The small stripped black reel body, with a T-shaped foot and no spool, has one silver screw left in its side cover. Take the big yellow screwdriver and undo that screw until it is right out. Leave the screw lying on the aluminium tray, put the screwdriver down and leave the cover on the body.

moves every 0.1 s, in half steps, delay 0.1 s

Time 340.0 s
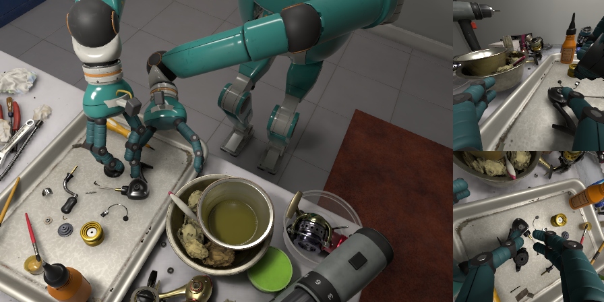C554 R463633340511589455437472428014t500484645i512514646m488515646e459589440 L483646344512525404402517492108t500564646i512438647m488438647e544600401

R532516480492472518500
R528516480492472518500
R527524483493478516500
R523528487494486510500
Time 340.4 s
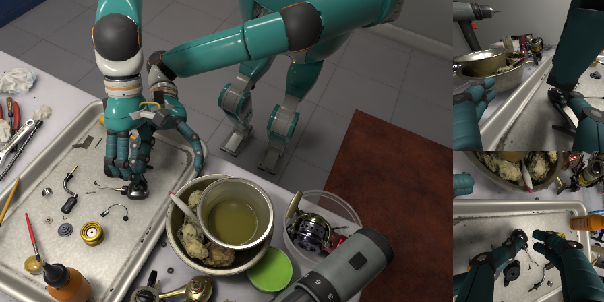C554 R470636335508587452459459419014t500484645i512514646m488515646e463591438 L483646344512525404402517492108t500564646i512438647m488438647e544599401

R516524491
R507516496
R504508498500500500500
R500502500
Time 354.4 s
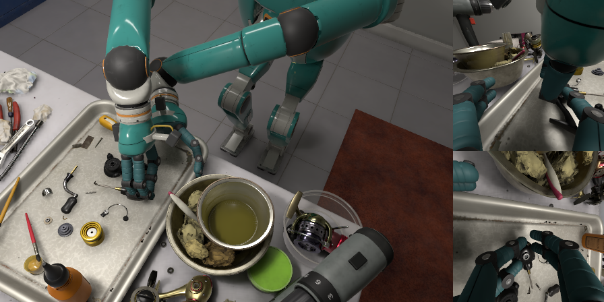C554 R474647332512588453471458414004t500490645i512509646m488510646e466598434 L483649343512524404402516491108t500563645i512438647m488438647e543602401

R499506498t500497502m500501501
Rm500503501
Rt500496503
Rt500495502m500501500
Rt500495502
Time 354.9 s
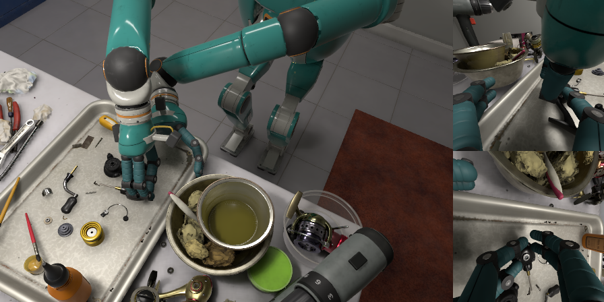C554 R474648332512588453471458414003t500491645i512511646m488511646e466598434 L483649343512524404402516491108t500563645i512438647m488438647e543602401

Rt500494502
hold
R497504499t500501502i500496500m500496500
Rt500503501
Rt500504500i500495500m500495500
Rt500503500i500495500m500495500
Rt500505497i500497498m500496498
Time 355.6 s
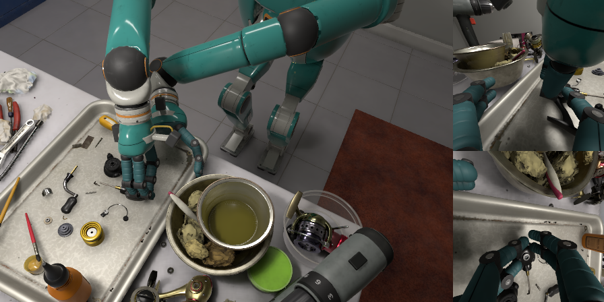C554 R474648332512588453471458414000t500493646i512507646m488508647e467598434 L483649343512524404402516491108t500564645i512438647m488438647e543602401

hold
Rt500506498i500497499m500495498
Rt500506498 L500506500
hold
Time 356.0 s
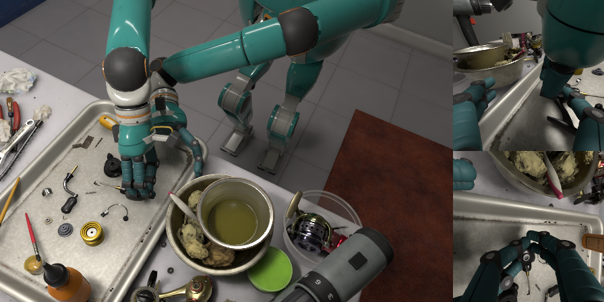C554 R474648332512588453471458414000t500495645i512505646m488508646e467599434 L483649343512524404402516491108t500564645i512438647m488438647e543602401

hold
Rt500502499i500499499m500497499 Lt500499500
Rt500503498i500497498m500495498
hold
R500502500i500497499
R500500500t500503499
hold
R500498500
Lt500500501
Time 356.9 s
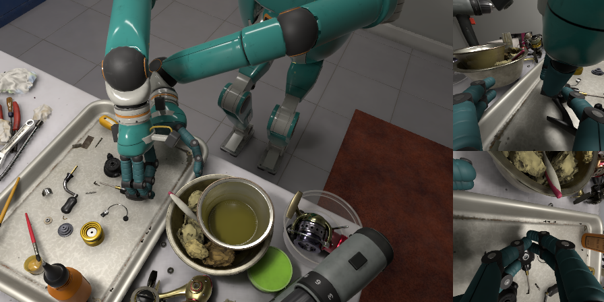C554 R474648332512588453471458414000t500497644i512505646m488507646e467598434 L483649343512524404402516491107t500563645i512438647m488438647e543602401

hold
hold
R500496500
R500492500
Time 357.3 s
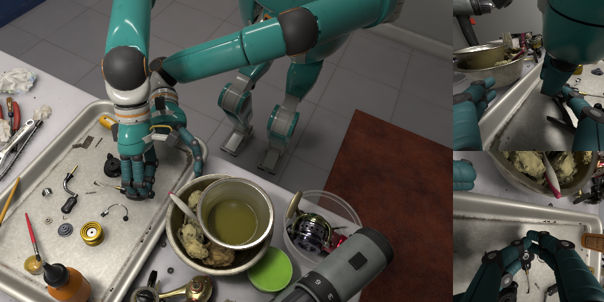C554 R474647332512588453471458414000t500497644i512505646m488506646e467598434 L483649343512524404402516491107t500563646i512438647m488438647e543602401

R502492499
R499492498t500504498i500496499m500496499
Rt500505497i500496498m500496498 Lt500501499
Rt500503499i500497499m500497499
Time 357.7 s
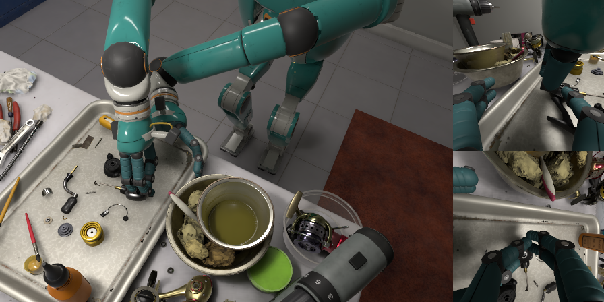C554 R474645332512588453471458414000t500497644i512505646m488505646e467597434 L483649343512524404402516492107t500563646i512438647m488438647e543602401

Rt500501500i500499500m500499500
Ri500499500
Lt500501500
R500504500497500495500t500499500i500500499m500501500
R497504499494500489500t500495500i500504500m500504500
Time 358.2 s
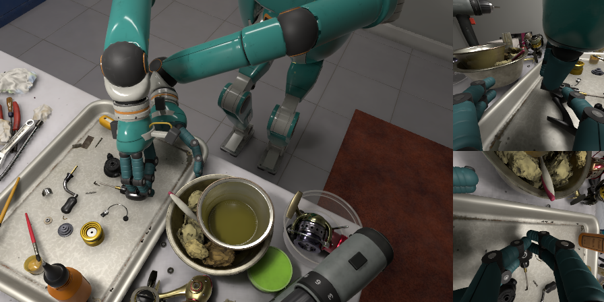C554 R474645332512588453471458414000t500496645i512505646m488505646e467597434 L483649343512524404402516491108t500563645i512438647m488438647e543602401

R495504498493500488500t500492500i500506500m500506500
R497504499493500488500
R499506498493498488500
R497506499494498489500
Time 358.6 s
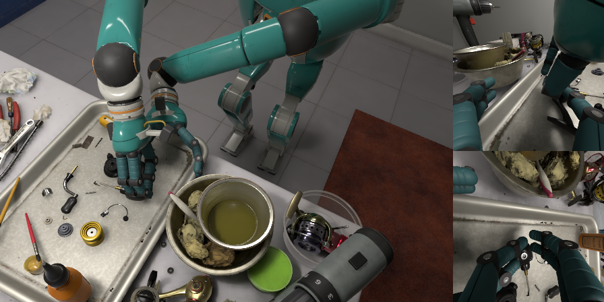C554 R473646332519584449468457416004t500489645i512510646m488510646e462599436 L483649343512524404402516491108t500564645i512438647m488438647e543602401

R497502499496500493500
hold
hold
Rt500501500i500499500m500499500
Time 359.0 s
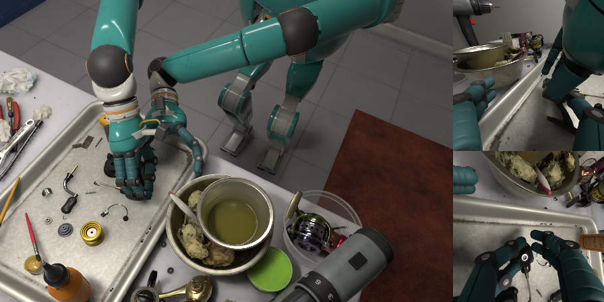C554 R473646332524581447466456417007t500488645i512511646m488511647e460601437 L483649343512524404402516491108t500563645i512438647m488438647e543602401

Rt500505498i500496498m500496498
Rt500501500i500499500m500498500
Rt500505498i500496499m500496499
Rt500508497i500494498m500494498
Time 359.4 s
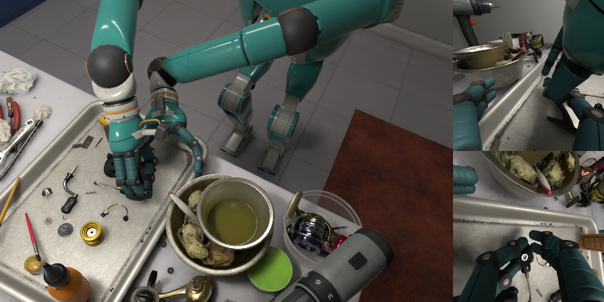C554 R473646332524581447466456417002t500490644i512509646m488509646e460601437 L483649343512524404402516491108t500563645i512438647m488438647e543602401

R500502500t500499500i500501500m500500501
R500504500t500496502i500503501m500503501
R499508498t500495503i500503502
R499508498
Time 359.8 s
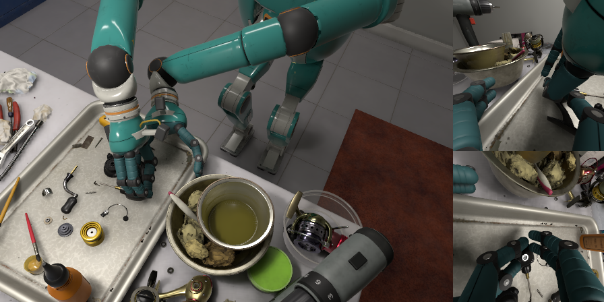C554 R473647332524581447466456417000t500491644i512509646m488508646e460601437 L483649343512524404402516491108t500564645i512438647m488438647e543602401

R500508500
R498508501
R497510499t500498501
Rt500497501
hold
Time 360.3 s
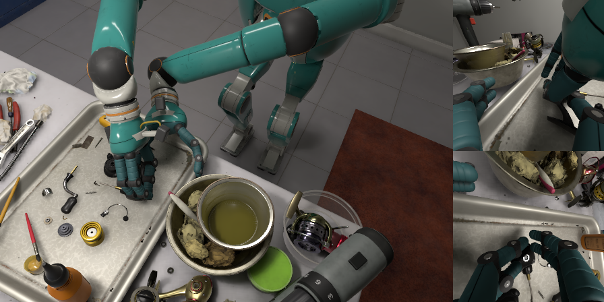C554 R473648332524581447466456417001t500492645i512509647m488510646e460602438 L483649343512524404402516491108t500564645i512438647m488438647e543602401

Rt500496501
hold
Rt500495502
Rt500502501i500495500m500496500 Lt500499500
hold
Rt500503501m500496500
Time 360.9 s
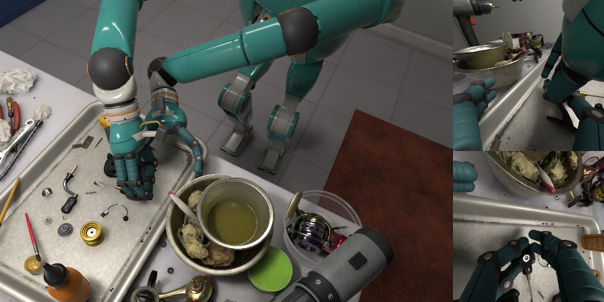C554 R473648332524581447466456417000t500493645i512507647m488509647e460602437 L483649343512524404402516491108t500564645i512438647m488438647e543602401

Rt500500499i500498499m500498499
Rt500508496i500493496m500492496
Rt500516490i500487492m500485492
R497506499t500520488i500484491m500482491
Rt500519488
